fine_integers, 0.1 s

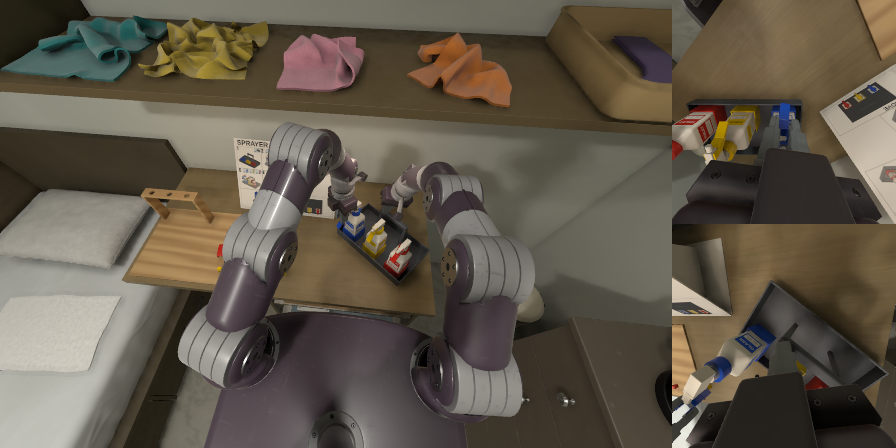R 592 -107 162, 19 24 -95, 13 -97 -21, 0. L 509 46 204, 0 0 -100, 77 64 0, 15. Base. Camera 8 8 916, 55 6 -83, 11 -99 0
59152,-10744,16171,-28941,-1608,-2994,0,50883,4558,20435,13313,28455,48,1547,0,0,0

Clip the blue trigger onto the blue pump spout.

59076,-10663,15024,-28915,-1593,-2979,23,51149,4477,20373,13320,28472,46,47,2,-23,0
